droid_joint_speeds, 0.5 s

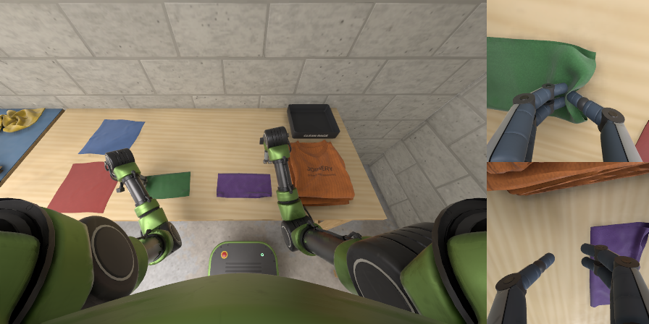R joints -14 12 111 -10 -84 -167, 562 -117 92, 0 0 -100, -100 2 0, 40, tips 0 -29 146, 12 28 146, -12 28 147. L joints 35 9 104 -28 -94 -127, 432 509 25, 1 -12 -99, -8 99 -12, 0, tips 0 7 143, 12 -9 145, -12 -8 145. Torso joints 580. Base. Head 0 58. Camera 103 2 771, 53 0 -85, 0 -100 0

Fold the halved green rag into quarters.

[0.00, 0.00, 0.00, 0.00, 0.00, 0.00, 0.69, 0.000, 0.000, 0.000, 0.000, 0.000, 0.000, 0.000, 0.000, 0.000, -0.17, -0.07, 0.17, -0.25, -0.03, 0.06, 1.00, 0.000, 0.000, 0.000, 0.000, 0.000, 0.000, 0.000, 0.000, 0.000, 0.000, 0.000, 0.000, 0.000, 0.00, 0.00]
